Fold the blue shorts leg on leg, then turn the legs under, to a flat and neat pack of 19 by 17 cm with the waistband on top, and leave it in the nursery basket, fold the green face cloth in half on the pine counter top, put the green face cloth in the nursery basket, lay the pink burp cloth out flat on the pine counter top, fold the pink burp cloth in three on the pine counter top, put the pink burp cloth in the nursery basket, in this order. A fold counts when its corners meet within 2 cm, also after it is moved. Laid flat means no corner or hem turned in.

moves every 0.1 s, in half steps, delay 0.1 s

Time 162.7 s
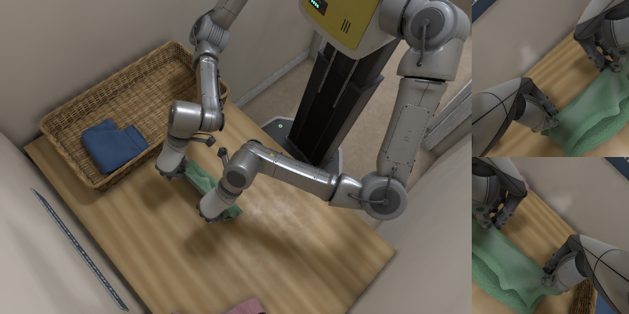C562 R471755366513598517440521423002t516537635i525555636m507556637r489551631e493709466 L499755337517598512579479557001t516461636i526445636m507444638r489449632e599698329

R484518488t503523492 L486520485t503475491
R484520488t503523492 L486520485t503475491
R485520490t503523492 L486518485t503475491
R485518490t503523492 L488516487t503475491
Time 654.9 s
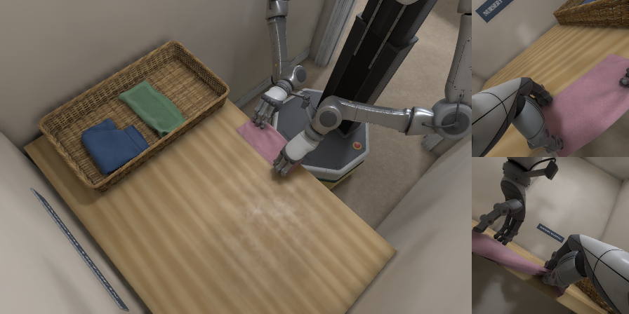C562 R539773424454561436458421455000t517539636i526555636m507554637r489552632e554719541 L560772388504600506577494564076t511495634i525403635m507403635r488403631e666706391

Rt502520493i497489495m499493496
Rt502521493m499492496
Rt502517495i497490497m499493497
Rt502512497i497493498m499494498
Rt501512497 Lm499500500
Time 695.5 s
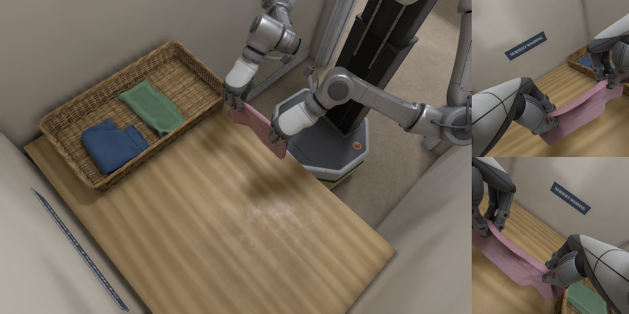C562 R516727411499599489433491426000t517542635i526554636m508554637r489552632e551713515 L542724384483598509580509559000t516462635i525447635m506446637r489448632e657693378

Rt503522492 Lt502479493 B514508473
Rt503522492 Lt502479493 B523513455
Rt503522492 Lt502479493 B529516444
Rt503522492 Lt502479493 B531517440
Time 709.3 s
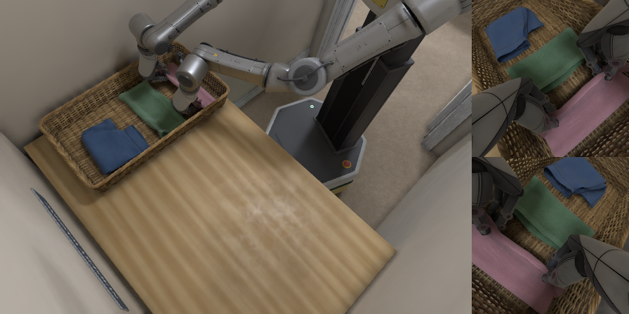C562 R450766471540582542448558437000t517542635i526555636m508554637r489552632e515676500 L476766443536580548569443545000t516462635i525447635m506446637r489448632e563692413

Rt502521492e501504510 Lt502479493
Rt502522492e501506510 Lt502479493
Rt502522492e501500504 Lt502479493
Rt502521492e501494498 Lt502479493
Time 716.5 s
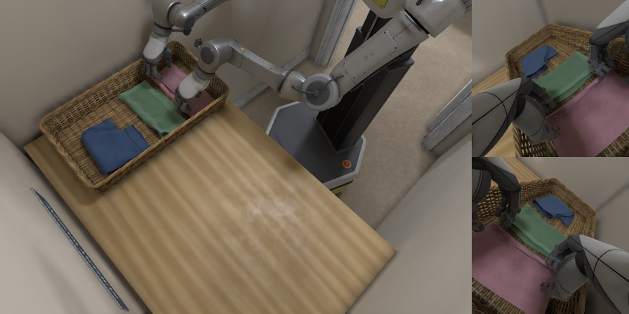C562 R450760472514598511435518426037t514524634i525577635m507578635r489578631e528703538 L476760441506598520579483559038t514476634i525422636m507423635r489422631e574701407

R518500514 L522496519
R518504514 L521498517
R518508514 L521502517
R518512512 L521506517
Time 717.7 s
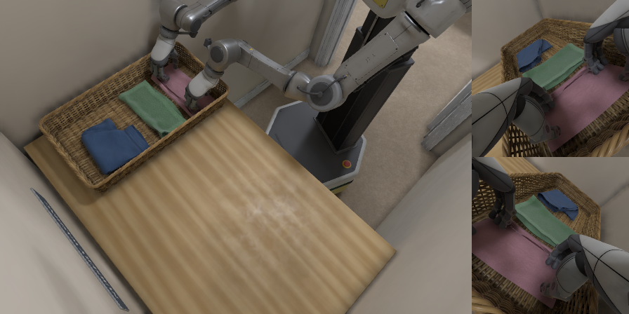C562 R454767476515598511435518426037t514524634i525577635m507578635r489578631e533707542 L483766447507598520579483559038t514476634i525422636m507423635r489422631e579706410

R487498485 L487500485
R490498486 L487500485
R491500490 L488500487
R491500490 L490500488
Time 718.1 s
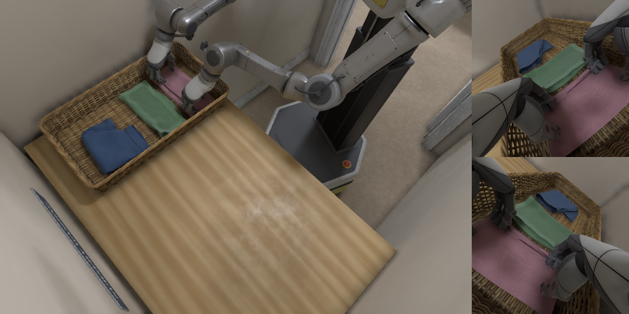C562 R451767473515598511435518426037t514524634i525577635m507578635r489578631e530705539 L480767444507598520579483559038t514476634i525422636m507423635r489422631e577705410

R493500491 L493500490
R495500491 L493502491
R496502493 L493504491
R496504495 L496504493
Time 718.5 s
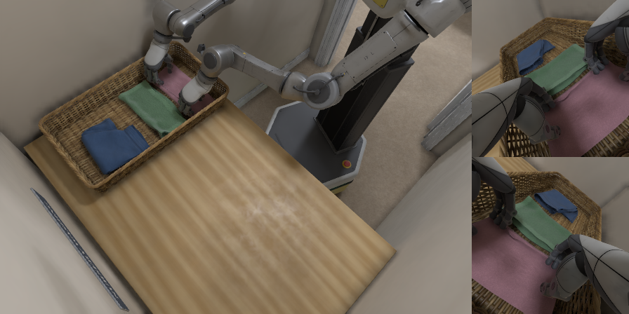C562 R449768471515598511435518426037t514524634i525577635m507578635r489578631e528704536 L478768442507598520579483559038t514476634i525422636m507423635r489422631e576704410

R499502496
L502500499
Lm500500501
hold
hold
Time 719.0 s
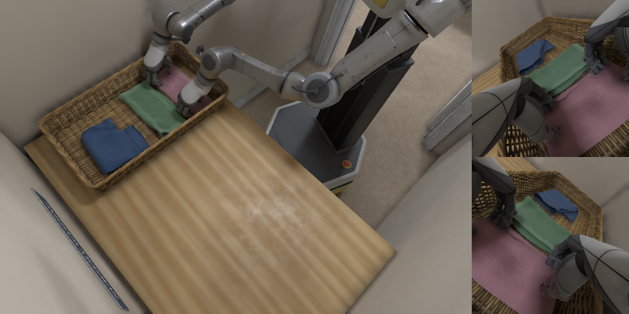C562 R449768471514598511435518426037t514524634i525577635m507577635r489578631e528703535 L477769442506598520579483559038t514476634i525422636m507423635r489422631e575703410

R502500499 L501500498
R502502499 L501502498m500499500
R501502498 L501502498
R501502498 L501502498
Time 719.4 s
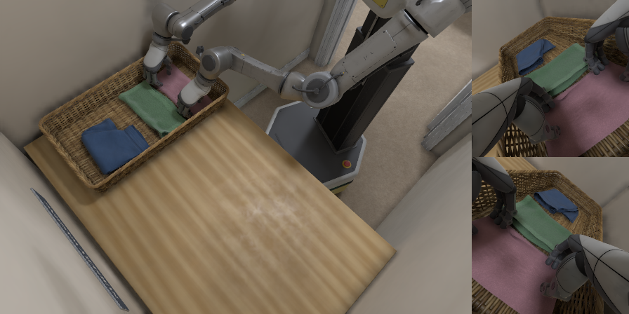C562 R449769471514598511435518426037t514524634i525577635m507577635r489578631e528703534 L477769442506598520579483559037t514476634i525422636m507423635r489422631e575703411

hold
Ri500501501 Lm500498500
Rm500501501
Ri500502501m500502501 Lm500497501r500500501
hold
Li499500500
R502490499i500503500 L502490499m499497501
R502476499m500502501 L502476499r500500499e492492488
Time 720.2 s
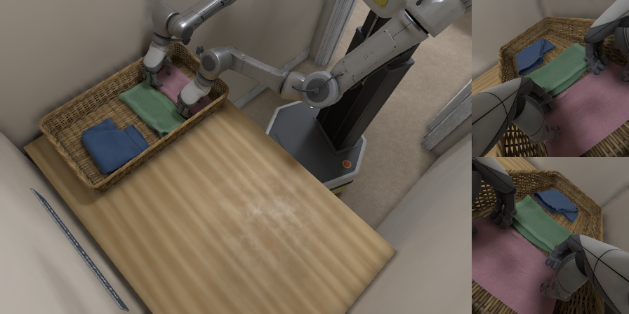C562 R448769470514598511435517426036t514524634i525576636m507577635r489578631e528703534 L477769441506598520579483559037t514476634i525422636m507423635r489422632e575703411

R502466499m500501500 L502466499
R504462501i500499500m500499500 L504462499i501500500m501501500
R504460501 L504460499m501502500
R504462499 L502462499
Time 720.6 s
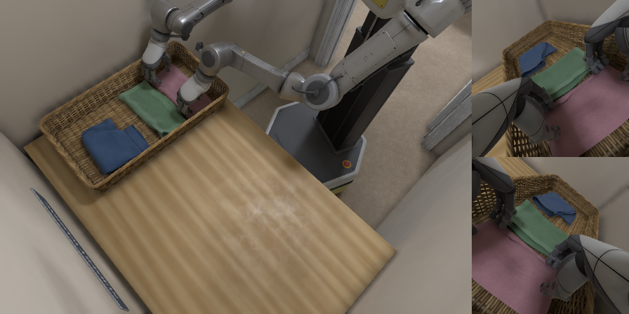C562 R448764470514598511435518426038t514524634i525579636m507578636r489578631e527703536 L477763441506598520579483559039t514476634i524422635m506421636r489422631e575702408

R502462499 L502462499
R502464499 L502464499
R502474499 L502474499
hold
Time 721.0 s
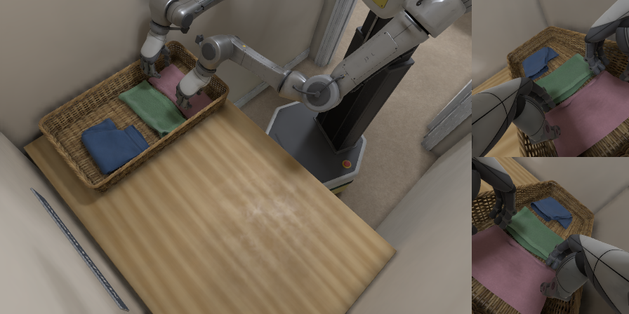C562 R448756471514598511435518426037t514524634i525578636m507577636r489578631e526702538 L477756441506598520579483559038t514476634i525422636m507422636r489422631e574701406

hold
hold
R504482499t500498500i500502500m500502500r500502500 L505480496t500502500i500498500m500498500r500497500
R505466496t499494500i500506500m500506500r500506500 L509464493t499506500i500494500m500494500r500494500
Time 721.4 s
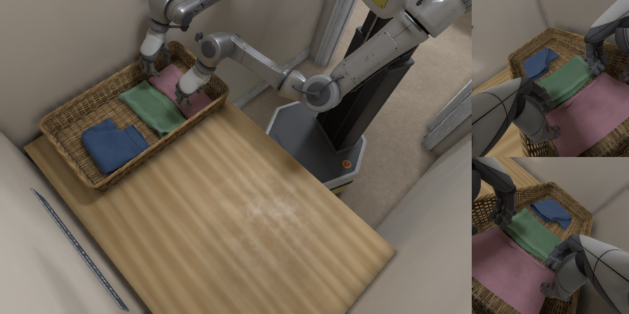C562 R448755470514598511435518426037t514524634i525578636m507577636r489578631e526702538 L477755441506598520579483559038t514476634i525422636m507422636r489422631e574701406

R505456495t499491500i500509500m500509500r500509500 L510452491t499509500i500491500m500491500r500491500
R507454494t498490500i500510500m500510500r500510500 L511450489t498510500i500490500m500490500r500490500e494486479
R506452492t498489500i500510500m500511500r500510500 L511448487t498511500i500490500m500489500r500489500
R508450492t498489500i500510500m500511500r500510500 L514450484t498511500i500490500m500489500r500489500
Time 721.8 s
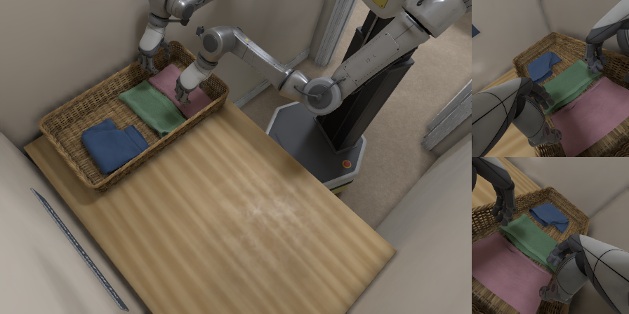C562 R449747470514598511435518426055t513515634i525587636m507587636r489587631e525701538 L478746440506598520579483559055t513485634i525413636m507413636r489413631e574700402

R509454489t498489500i500511500m500511500r500511500 L516456483t498511500i500489500m500489500r500489500
R509458489t498489500i500511500m500511500r500511500 L519462480t498510500i500489500m500489500r500490500
R513466486t498489500i500511500m500510500r500511500 L523470477t498510500i500489500m500490500r500490500
R514470484t498490499i500509499m500510499r500510500 L524472475t498510499i500490499m500490499r500491500
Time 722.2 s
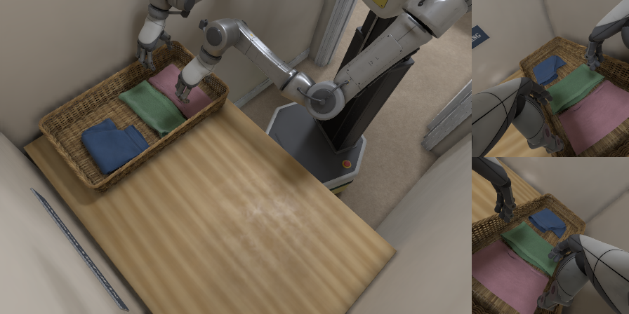C562 R450738468514598511435518426084t510501634i525601636m507601636r489601632e523699538 L481737436506598520579483559084t510499634i525399636m507399636r489398631e575699398

R517472479498498501500t499493499i500507499m500508499r500508500 L527472470t499508499i499495500m500492500r500493500
R520472476 L530474467498498501500i499496500m500495500r500495500
R524472473499498502500 L534474464
R524472468499496502500 L535474461498500499500i500499500e519494464
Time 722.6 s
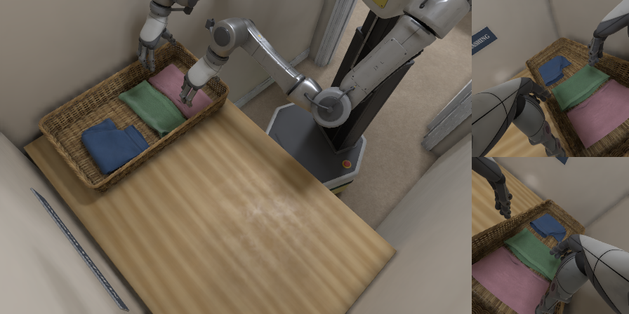C562 R453732464514599510436517425104t509490633i525612635m507612635r489613632e523699537 L486731430506598519579484560104t509510633i525388635m507388636r489388631e579699392

R528472465499494502500 L538476456496498499500e520494461
R531474462499494502500 L540476456496498501500e525496464
R534478459498494501500 L543478453496498501500e532498464
R537478454496494501500 L546478450494498500500e535498461
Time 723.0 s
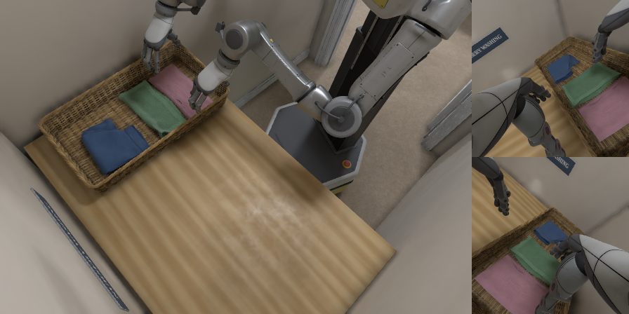C562 R459727457511599510438515423104t509490633i525612635m507612635r489613632e524699533 L494726421505598517578486561104t509510633i525388635m507388636r489387631e585699384

R541480453497492503500 L550482447494498500500e537498461
R542480451497492503500 L552482446494496502500e541498460
R544482448497492503500e502498477 L551484444494496502500
R544484448495490504500e504498476 L552486442494498500500
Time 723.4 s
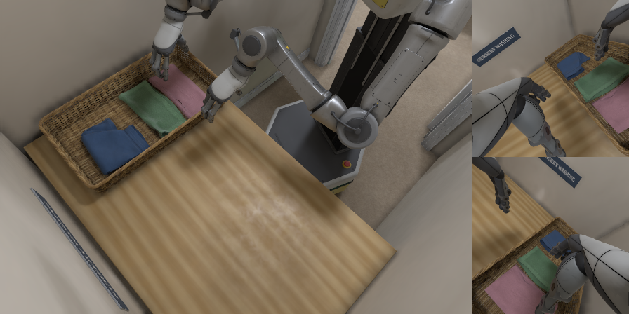C562 R467722446509599508442512419104t509490633i525612635m507612635r489613632e525700528 L504722410503599513577489563104t509510633i525388635m507388636r489387631e594699376

R543486446495490505500 L552488442494498500500
R545488446495490505500e499494480 L555490443494496502500
R545488446495490504500e489488489 L555490443494496502500
R546490448495490504500e491488484 L553492444492496500500
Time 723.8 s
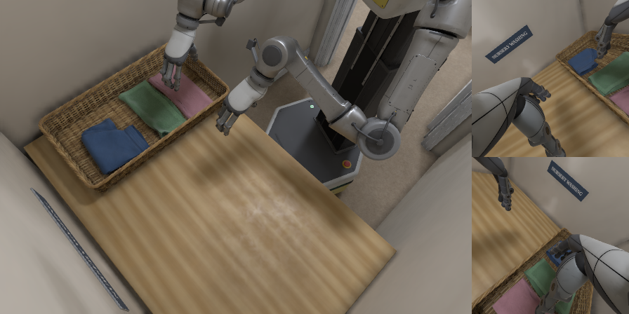C562 R476720435505600506448508415104t509490633i525612635m507612635r489613632e526700524 L515720397502600509575493565104t509510633i525388635m507388636r489387631e606698367

R544494450497490503500e488486487 L550494447492496500500
R542494451495492504500e487484485 L548494449494496500500
R539494454495492504500e495490481 L546494450494496502500
R538496456494492502500e495490481 L545496452494498502500
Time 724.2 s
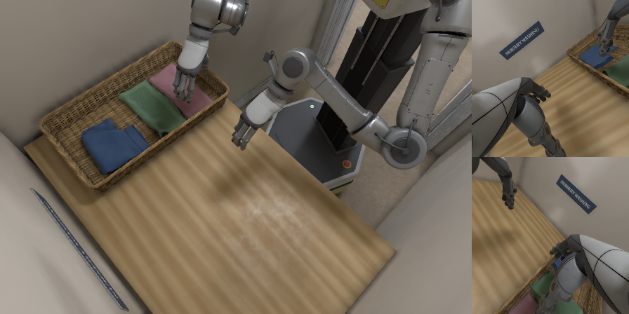C562 R485718423502600503453504412104t509490633i525612635m507612635r489613632e524697521 L526719385501600504574496568104t509510633i525388635m507388636r489387631e619695361

R537498461496492501500e487484485 L542498457494498502500
R531498469497494503500e492486486 L534498466494498500500
R518498483 L520498482
R505498496498498501500 L507498496
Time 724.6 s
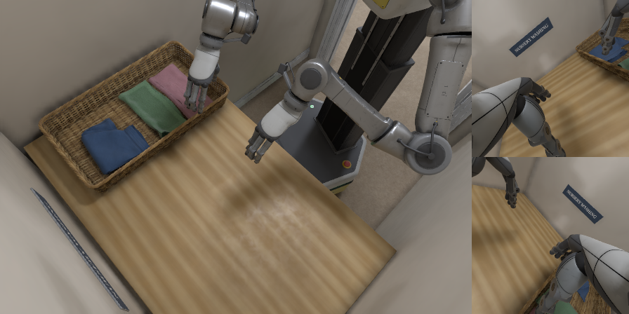C562 R492718414500600501458501409104t509490633i525612635m507612635r489613632e523695518 L534718375500600500573500569104t509510633i525388635m507388636r489387631e630692356

hold
R499498504 L501498504
hold
hold
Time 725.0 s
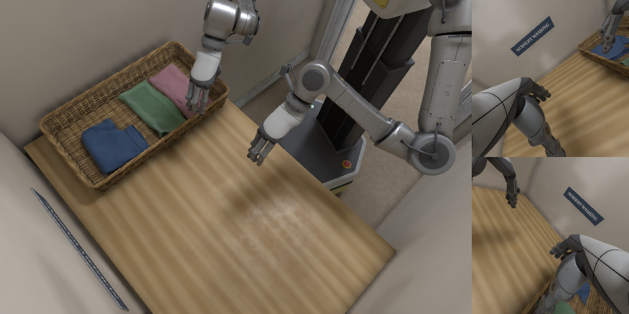C562 R492718413500600500459500409104t509490633i525612635m507612635r489613632e523695518 L535718374500600500572500569104t509510633i525388635m507388636r489387631e631692356

L501498504
R501498504
hold
hold
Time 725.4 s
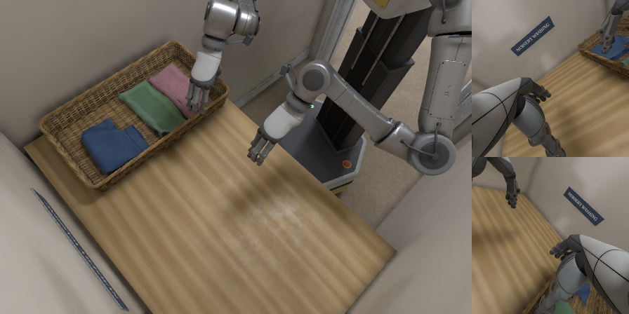C562 R493718413500600500459500409104t509490633i525612635m507612635r489613632e523695518 L535718374500600500572500569104t509510633i525388635m507388636r489387631e631692356

R501498504
hold
hold
hold
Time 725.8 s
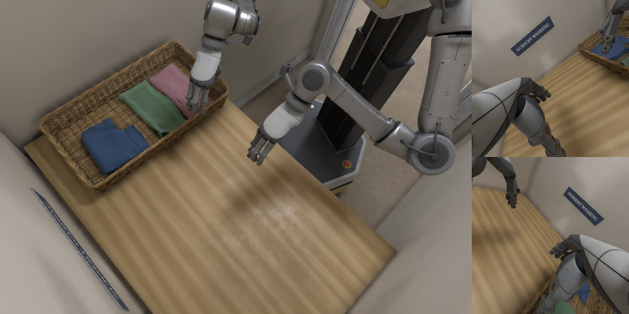C562 R493718413500600500459500409104t509490633i525612635m507612635r489613632e523695518 L535718374500600500572500569104t509510633i525388635m507388636r489387631e631692356

hold
hold
hold
hold
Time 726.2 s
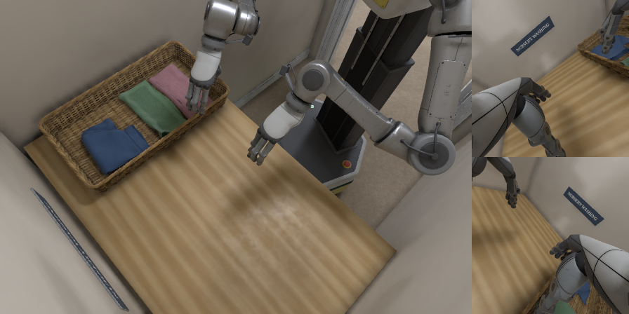C562 R493718413500600500459500409104t509490633i525612635m507612635r489613632e523695518 L535718374500600500572500569104t509510633i525388635m507388636r489387631e631692356

done
